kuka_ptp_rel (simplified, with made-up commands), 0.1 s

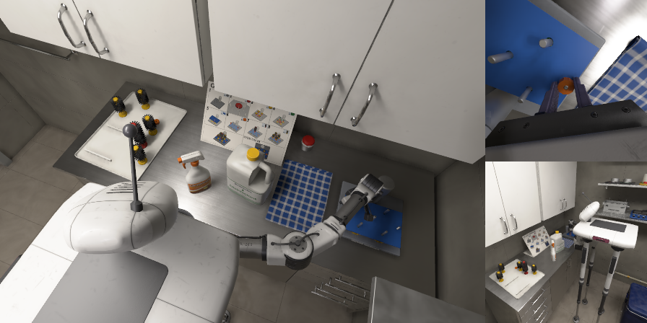R joints 82 98 -98 57 102 -87 -68, 636 -534 61, 0 1 -100, -67 74 0, 29. Torso joints 680. Base. Camera 66 -248 1124, 51 16 -85, 34 -94 3

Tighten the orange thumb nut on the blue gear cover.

PTP_REL {A1 0.11, A2 0.78, A3 -1.24, A4 0.46, A5 1.27, A6 0.67, A7 10.81}
GRIP(20.1)
